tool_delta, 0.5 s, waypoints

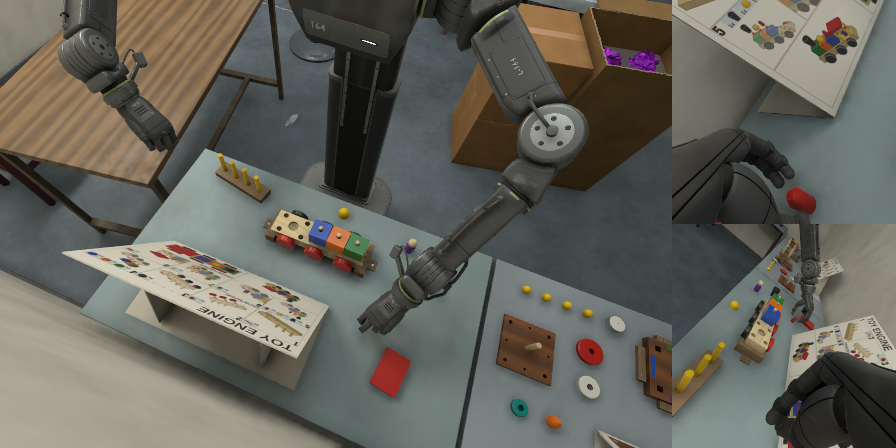R -324 594 486, 0 100 0, 80 0 -61, 0, tips 9 40 101, 18 39 104, 6 37 57, -8 34 51, -18 33 46. L 131 767 163, 0 100 0, 79 0 61, 32, tips 13 -17 104, 20 -61 105, 5 -62 105, -8 -34 55, -18 -33 50. Base. Camera 801, 5 89 46, 100 -6 0

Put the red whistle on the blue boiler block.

R500500500t502498501i500501501m500500500r500500501l501501499 L500500512500500500497t500497500i500502500m500503500r500500499l500501499 B500500500
